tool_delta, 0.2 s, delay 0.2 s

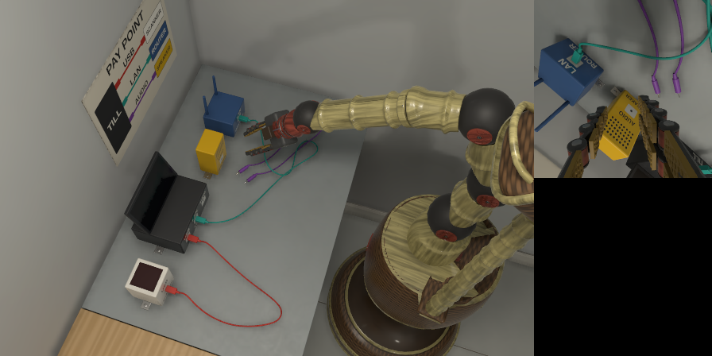R -53 1275 796, -54 81 25, 29 46 -84, 42. Camera 1408, -1 88 47, 100 1 0

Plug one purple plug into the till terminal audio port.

R495548516455529478500
